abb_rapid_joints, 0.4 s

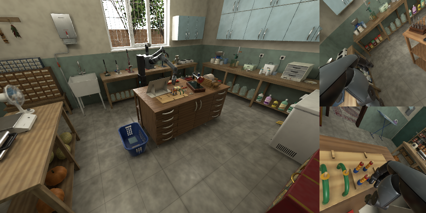R joints 10 117 -77 65 -68 56 -80, 151 -804 156, 2 3 -100, -79 -62 -3, 28, tips 17 24 124, 26 69 124, 6 69 125, -13 40 67. L joints 59 52 -29 110 54 -100 50, 618 174 410, 0 0 -100, -100 0 0, 96, tips 17 13 122, 29 -106 123, 6 -107 125, -18 -107 121. Torso joints 703. Base. Camera -999 -2328 895, 41 74 -53, 87 -50 -2
T_ROB_R: MoveAbsJ [9.7,117.3,-76.7,65.5,-67.9,55.8,-79.8], vmax, fine, tool0;
T_ROB_R: g_MoveTo 27.7;
T_ROB_R: Set_thumb [16.5,24.4,123.7];
T_ROB_R: Set_index [25.5,68.8,124.4];
T_ROB_R: Set_middle [5.6,68.5,124.6];
T_ROB_R: Set_ring [-13.1,40.2,66.5];
T_ROB_L: MoveAbsJ [59.4,52.3,-29.4,110.1,53.7,-99.5,50.4], vmax, fine, tool0;
T_ROB_L: g_MoveTo 96.0;
T_ROB_L: Set_thumb [16.9,12.6,122.0];
T_ROB_L: Set_index [29.1,-106.0,123.5];
T_ROB_L: Set_middle [5.6,-106.9,124.6];
T_ROB_L: Set_ring [-18.0,-107.0,121.0];
Set_torso [702.9];
Set_base [0.0,0.0,0.0];

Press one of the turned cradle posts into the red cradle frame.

T_ROB_R: MoveAbsJ [5.3,113.7,-86.2,54.5,-53.4,52.6,-87.9], vmax, fine, tool0;
T_ROB_R: g_MoveTo 28.2;
T_ROB_R: Set_thumb [16.4,24.2,124.0];
T_ROB_R: Set_index [25.2,69.5,124.8];
T_ROB_R: Set_middle [5.6,68.7,124.7];
T_ROB_R: Set_ring [-13.1,40.2,66.7];
T_ROB_L: MoveAbsJ [59.5,52.2,-29.5,110.1,53.7,-99.5,50.4], vmax, fine, tool0;
